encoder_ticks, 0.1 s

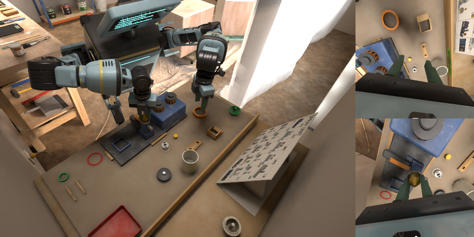R joints 150 29 -110 107 -65 80 108, 457 -112 166, 0 0 -100, 61 79 0, 27. L joints 144 17 -101 69 114 -95 123, 578 98 235, 1 0 -100, 95 -31 1, 54. Torso joints 394. Base. Camera 1027 -373 835, -53 42 -74, 57 82 5
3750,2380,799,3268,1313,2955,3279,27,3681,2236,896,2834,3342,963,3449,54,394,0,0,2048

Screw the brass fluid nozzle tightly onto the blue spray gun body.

3785,2367,755,3267,1340,2924,3552,16,3681,2235,896,2833,3342,963,3449,54,394,0,0,2048
